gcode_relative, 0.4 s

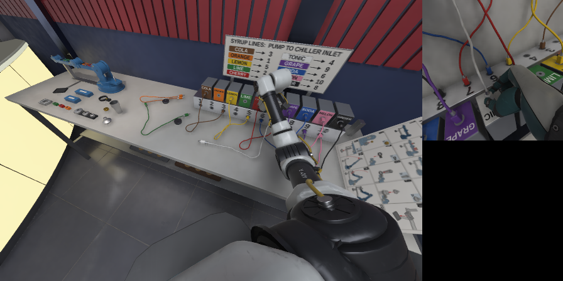R 493 -602 134, 6 -78 -62, 41 58 -70, 3, tips 17 34 123, 16 57 125, 7 46 63, -10 44 55, -22 42 51. Base. Head -25 48. Camera 78 -37 600, 58 -28 -76, -42 -91 1

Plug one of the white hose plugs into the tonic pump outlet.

G91 G1 X1.8 Y-5.5 Z2.0 A2.0 B2.0 C2.8 S0.0
